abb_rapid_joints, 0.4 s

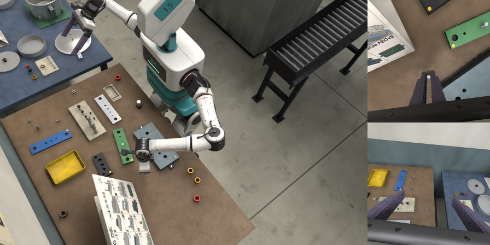R joints 122 61 -70 121 -91 105 63, 445 -281 384, 68 -7 -73, -10 -99 0, 128. L joints 117 65 -122 104 -81 80 6, 440 359 68, 0 0 -100, -49 -87 0, 11. Torso joints 355. Base. Camera 693 858 1453, -35 -38 -86, -80 59 7
T_ROB_R: MoveAbsJ [122.3,61.0,-70.4,120.6,-91.3,105.2,62.6], vmax, fine, tool0;
T_ROB_R: g_MoveTo 128.0;
T_ROB_L: MoveAbsJ [116.5,64.8,-122.0,104.1,-81.2,80.0,5.9], vmax, fine, tool0;
T_ROB_L: g_MoveTo 10.6;
Set_torso [354.9];
Set_base [0.0,0.0,0.0];

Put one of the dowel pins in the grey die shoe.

T_ROB_L: MoveAbsJ [123.7,69.9,-122.0,116.0,-80.3,85.1,13.1], vmax, fine, tool0;
T_ROB_L: g_MoveTo 0.4;
Set_base [-0.1,0.0,0.0];
